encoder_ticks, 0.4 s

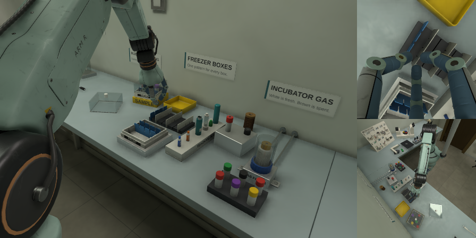R joints -33 42 75 -19 40 128, 565 341 98, 30 4 -95, 13 -99 0, 16, tips 0 -16 147, 13 8 146, -14 8 147. Torso joints 247. Base. Camera -43 -270 469, 68 56 -47, 65 -76 4
1671,2528,2899,1831,2508,3501,16,0,-16,147,13,8,146,-14,8,147,247,0,0,2048

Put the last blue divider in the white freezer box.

1666,2570,2845,1804,2525,3578,16,0,-16,147,13,8,146,-14,8,147,247,0,0,2048
